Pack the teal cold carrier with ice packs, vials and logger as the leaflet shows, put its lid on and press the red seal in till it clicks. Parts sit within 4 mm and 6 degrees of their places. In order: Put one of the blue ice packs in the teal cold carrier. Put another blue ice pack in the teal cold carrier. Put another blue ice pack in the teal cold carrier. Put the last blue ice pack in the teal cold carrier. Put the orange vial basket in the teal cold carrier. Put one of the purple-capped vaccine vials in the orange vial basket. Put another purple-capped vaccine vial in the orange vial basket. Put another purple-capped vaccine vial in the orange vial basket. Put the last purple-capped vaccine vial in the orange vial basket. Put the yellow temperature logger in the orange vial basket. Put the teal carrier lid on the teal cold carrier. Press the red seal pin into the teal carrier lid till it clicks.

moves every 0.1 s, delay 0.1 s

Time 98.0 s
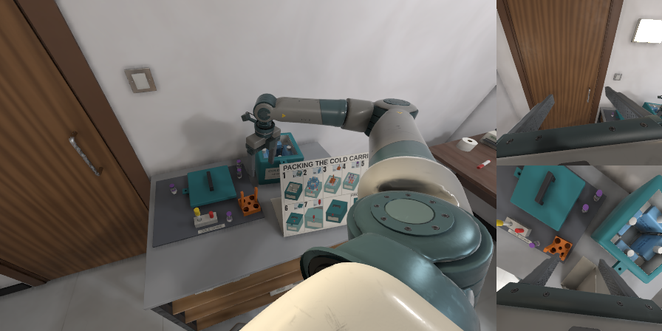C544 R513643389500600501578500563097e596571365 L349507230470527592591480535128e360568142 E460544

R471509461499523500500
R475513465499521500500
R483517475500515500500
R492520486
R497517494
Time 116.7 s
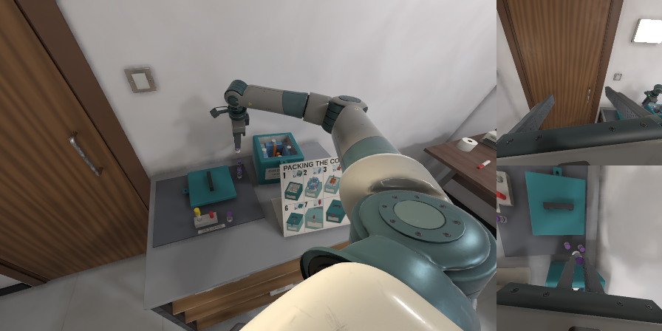C544 R492637425496597522485478596020e570573374 L349507230471527592591480535128e361568142 E460544

R568480524500501499500
R568480524
R567480525
R568481525
R567483524
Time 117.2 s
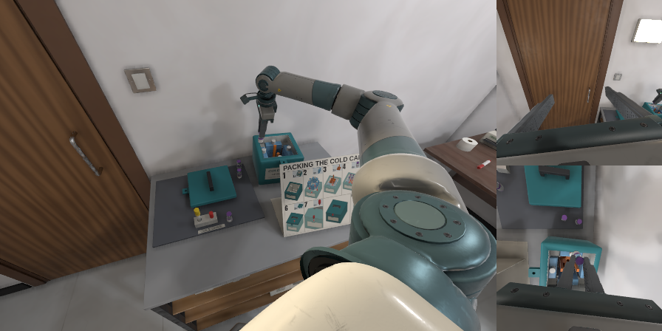C544 R518630435497598522486478596020e587568369 L349507230471527592591480535128e360568142 E460544

R562494522
R554505519
R537516512
R520521506
R507518502
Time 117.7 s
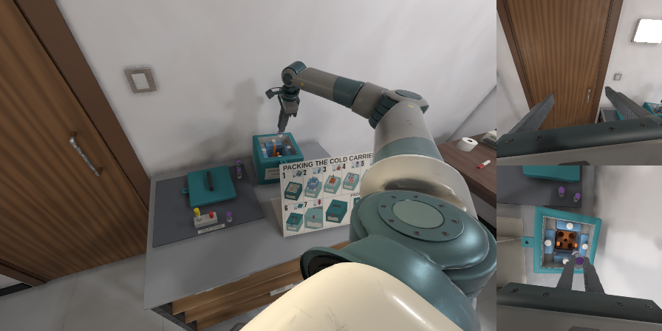C544 R540630443497598522486478597020e598565364 L349507230470527592591480535128e360568142 E460544

R502512500
R500506499
hold
hold
hold
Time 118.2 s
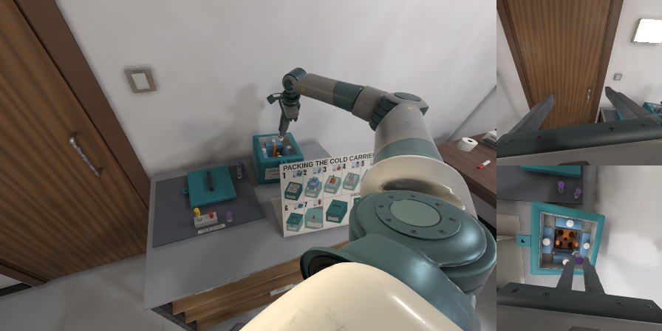C544 R541635444497597522486478596020e598567364 L349507230470527592591480535128e360568142 E460544

hold
hold
hold
R499498498
hold
hold
R500499499
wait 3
